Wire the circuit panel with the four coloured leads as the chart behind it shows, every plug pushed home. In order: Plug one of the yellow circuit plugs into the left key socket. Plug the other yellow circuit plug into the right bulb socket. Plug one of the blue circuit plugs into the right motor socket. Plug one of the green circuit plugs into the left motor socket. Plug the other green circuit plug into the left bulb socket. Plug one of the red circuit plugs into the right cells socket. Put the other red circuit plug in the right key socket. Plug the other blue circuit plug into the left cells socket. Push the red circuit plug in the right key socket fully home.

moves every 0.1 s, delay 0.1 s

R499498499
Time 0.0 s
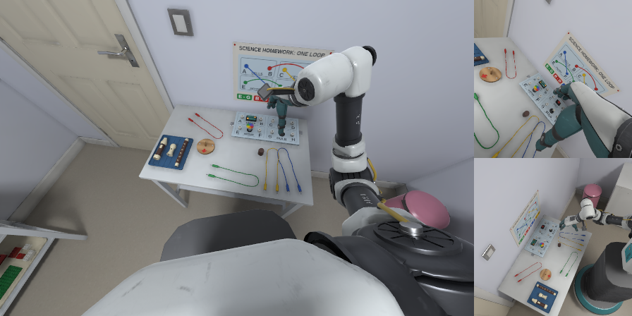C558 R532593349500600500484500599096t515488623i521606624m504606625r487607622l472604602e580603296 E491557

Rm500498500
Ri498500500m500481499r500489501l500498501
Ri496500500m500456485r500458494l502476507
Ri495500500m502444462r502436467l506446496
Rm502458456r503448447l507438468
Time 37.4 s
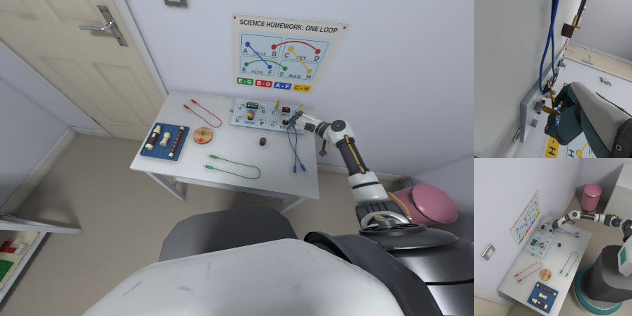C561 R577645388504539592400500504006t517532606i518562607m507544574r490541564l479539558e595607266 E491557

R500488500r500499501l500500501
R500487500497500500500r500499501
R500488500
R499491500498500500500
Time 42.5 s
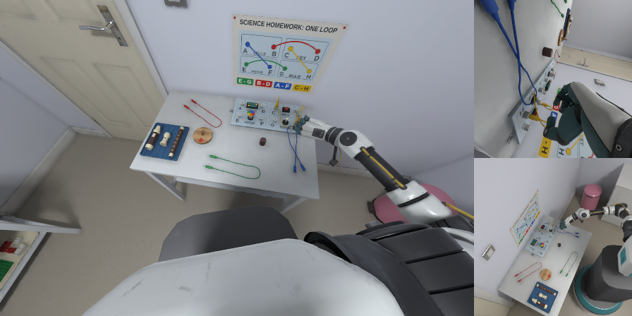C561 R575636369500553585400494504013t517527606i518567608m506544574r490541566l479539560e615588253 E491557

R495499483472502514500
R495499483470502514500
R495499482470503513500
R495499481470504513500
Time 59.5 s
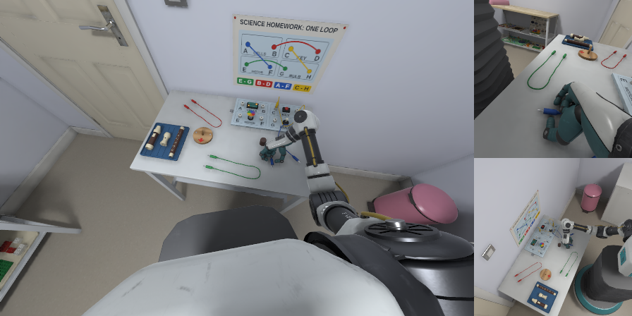C561 R540658335492588454402500518013t517527607i517566608m506543574r490540566l478539559e569619276 E491557

Rt500502500i500495500
R499499499i500495500
Rt500502500i500495500
Rt500503500i501495500
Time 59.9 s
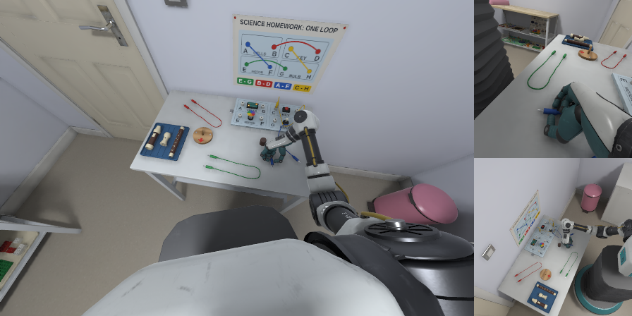C561 R540658335492588454402500518007t517530607i518561608m506543574r490540566l478539559e569619276 E491557

Rt500504500i501495500
Rt500504500i501495500
Rt500500499i500499499
Rt500503497i500496497m500500499r500500499
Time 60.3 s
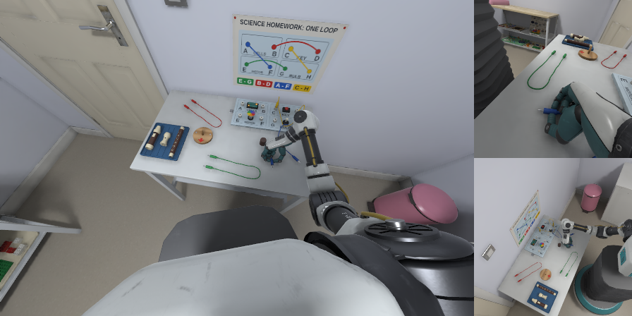C561 R540658335492588454402500518002t517533607i519556609m506543574r490540566l478539559e569619276 E491557

Rt501507496i501493496m500500497r500500497l501500498
hold
Rt500504498i501495498m500500497r500500497l501501497
Rt500503498i501496498m500500497r500500497
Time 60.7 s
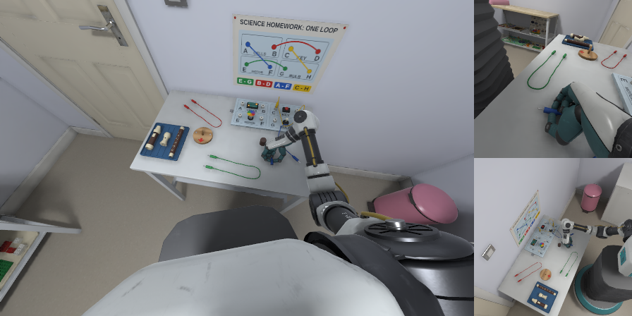C561 R540659334492588454402500518001t518534606i519555608m506543571r490540564l479540557e569619276 E491557

Rm500500497r500500497l500500498
R499492498503500501500t500505497i501495497m500500497r500500497l500500498
R497481494506499503500i501494497m500500497r500500497l500500498
R492470490513497506500m500500497l500501498
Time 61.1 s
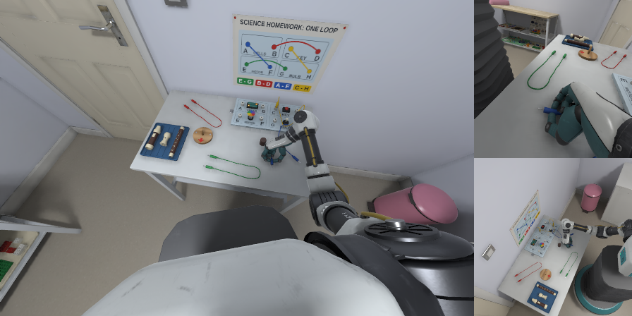C561 R540657334491589456402499518001t518534606i519556608m506543567r490540560l479540554e571619274 E491557

R486462486521495509500m500500497r500501498l500501498
R481461492527494510500t500507497i501493497m500501498r500501498l500501498
R479463506529494510500t500508496i501492496m500501498
R482471523529495510500t501509495i502491495r499501499l500501499
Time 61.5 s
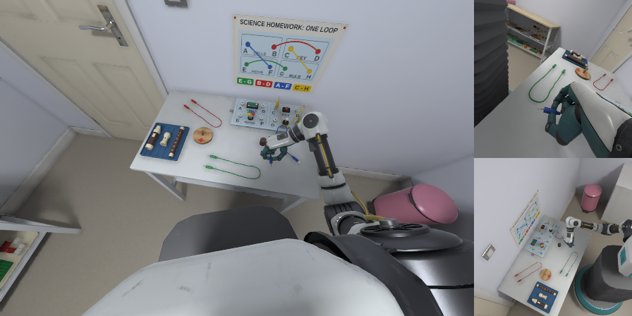C561 R534644332483597482402485509001t518534607i519555608m506544564r491541558l478541552e581617266 E491557

R486478536530495509500t501511494i502490494m500501499r499501499
R492483541531496507500t501512494i502489493
R495486544532496505500t501512493i500488493r500501499
R498490544532497503500t501511494i501489494r500502499
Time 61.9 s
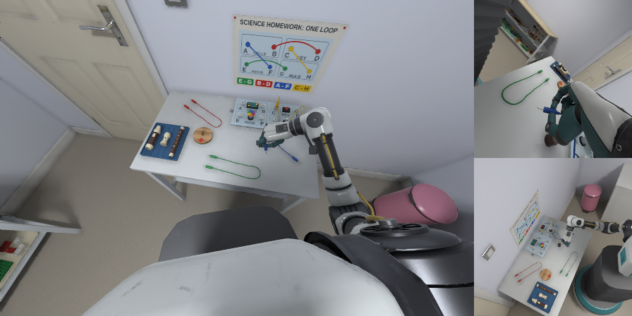C561 R530636347473594519404474494001t518534606i519555608m506545563r490542557l478542551e581616268 E491557

R498492546533498502500t501510495i502491495l500500499
R499494546533499500500t501508495i501492495
R500495547533500499500t501510495i501491495
R502498548533501497500t501511493i499489493
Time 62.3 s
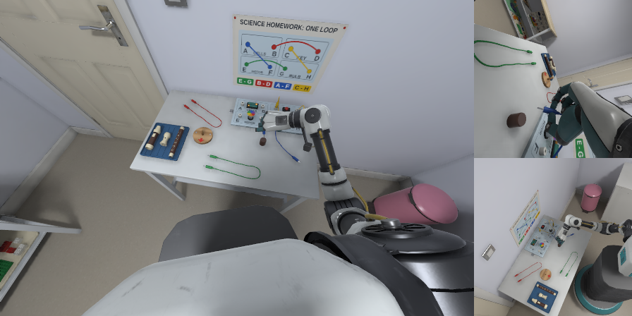C561 R529633367470577556405478480001t518534607i522555608m506545563r490543556l478542551e576617272 E491557

R503501547532502496500t502513493i500488493
R504504545530503495500
R503507539526503494500
R503510531520503495500t501512493
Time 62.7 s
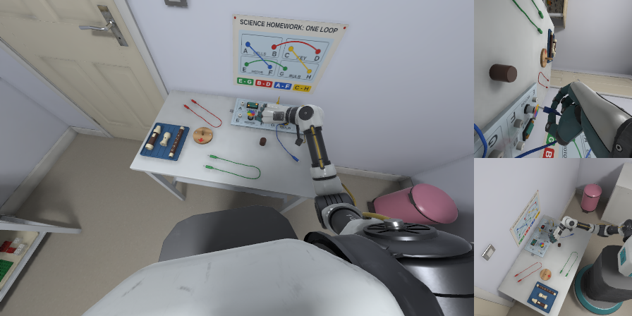C561 R531633386475550583403492476001t519534606i519555608m506545563r490543556l478542550e570618276 E491557

R502514524513502496500
R502514516507501498500
R501512508t500508496i502492495
R500507502t499506497i501493497
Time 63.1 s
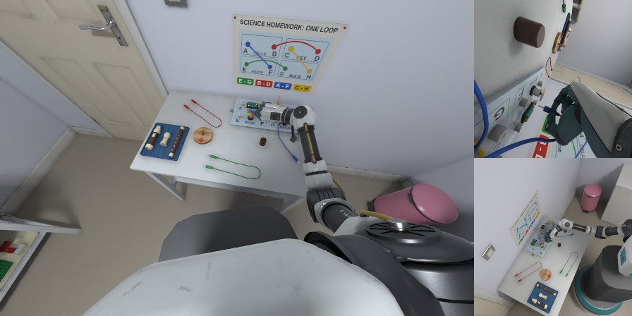C561 R532638395479537590403500478001t519534606i519555608m506545563r490543556l478542550e567618279 E491557

R499503500
hold
R499498499
hold
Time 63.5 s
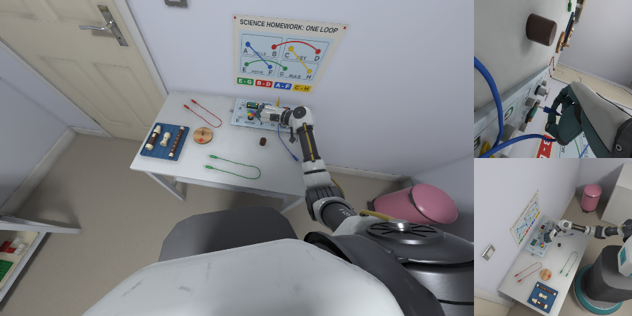C561 R532640396479537590403500478001t518534606i519555609m506545563r490543556l478542550e566618280 E491557

hold
hold
R499499499
R498502499
R498503500
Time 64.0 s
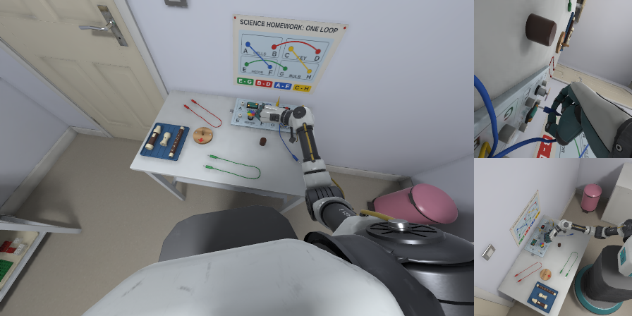C561 R532640396479537590403500478001t518534606i519555609m506545563r490543556l478542550e566618280 E491557

R498503500
R499502499
R499503499
R500504498
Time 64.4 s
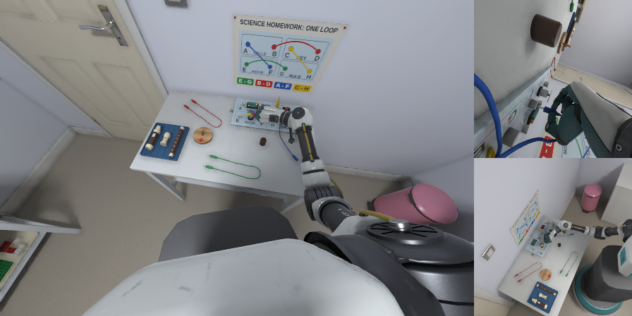C561 R532642396479537590403500478001t518534606i519555609m506545563r490543556l478542550e566618280 E491557

R500504498
R500503498
R500503498
R500504499
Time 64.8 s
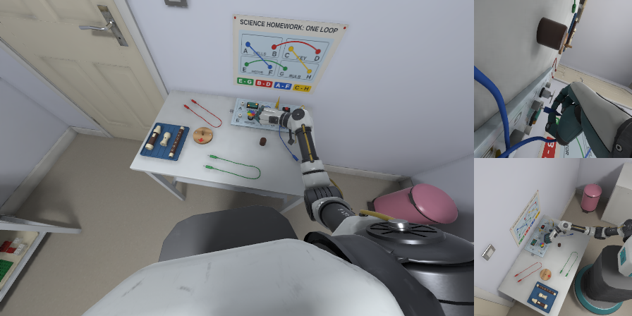C561 R532644396479537590403500478001t517534606i519555609m506545563r490543556l478542550e565618280 E491557

R500505499t501508496i502491495
R500504499t501509496
R500504498t501510495i502489494
R500505498t502512494i502488492
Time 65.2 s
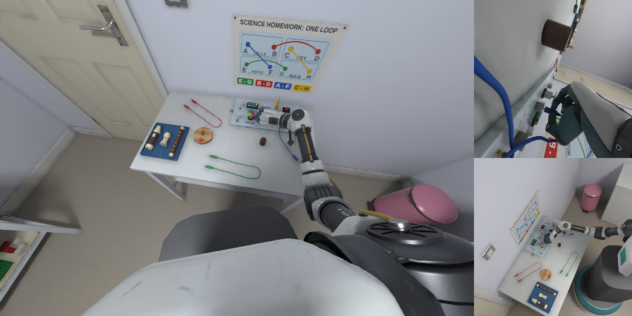C561 R532645396479537591403500478001t517535606i520555609m506545563r490543556l478542550e565618280 E491557

R500505498t502513494i502487492
Rt503513493i501486491
hold
hold
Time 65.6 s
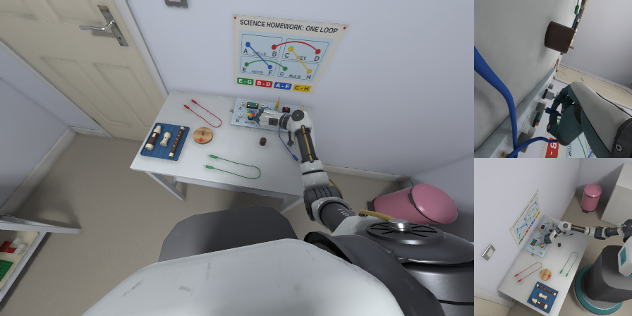C561 R532646396479537591403500478000t515535606i519555609m506545563r490543556l478542550e565618280 E491557

R500501499t503512494i502488492m500500501r500500501l501499501
R500499499500500500500t503506497i501495496m500499505r500498503l500500503
Rt502500499i499504498m500500506r500497508l501498506
R500498499499500500500t502497500i498506499m500498508r500498505
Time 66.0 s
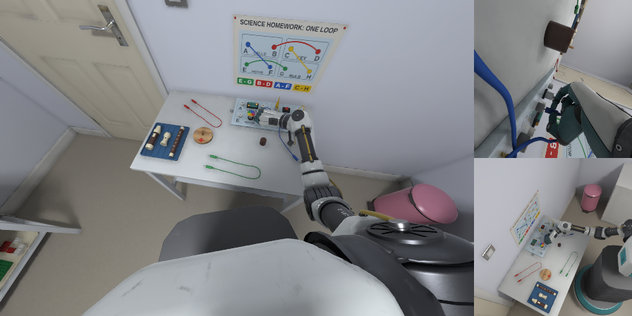C561 R532646396479537591402500478000t516535606i519556608m506544567r490541559l478541553e565618280 E491557

R499493499498500500500i498507500m500499507
R498486500497501499500t501497501i499505500m500498504r500500502l500500502
R498483501497501499500t500499501i500501500m500500502l500500502
R497485501497500499500m500501501r500500502
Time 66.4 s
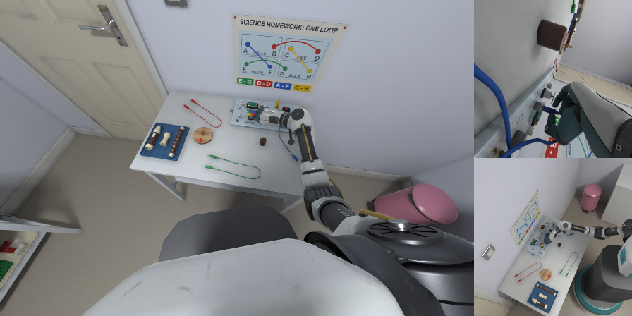C561 R532643396480541589402500479006t518532606i518563608m506543573r490540563l478540557e565618280 E491557

R498490500498500499500i500499500m500501501r500500502
Rr500500502l500500501
hold
Rl500499501
